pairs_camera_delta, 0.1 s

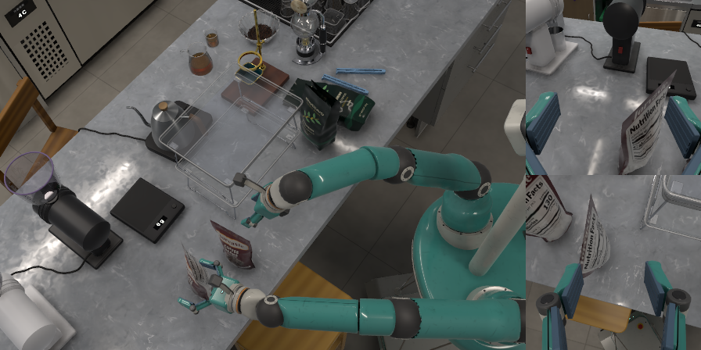R -27 90 1431, -42 27 87, 35 -83 43, 60. L -177 261 1403, -85 -20 49, 43 -80 42, 96. Camera 1572, -8 -49 -87

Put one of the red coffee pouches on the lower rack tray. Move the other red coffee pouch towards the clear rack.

R: position x=-5 y=+42 z=-5 rotation rx=+0.7 ry=-2.9 rz=+1.0 | L: position x=+0 y=+0 z=+0
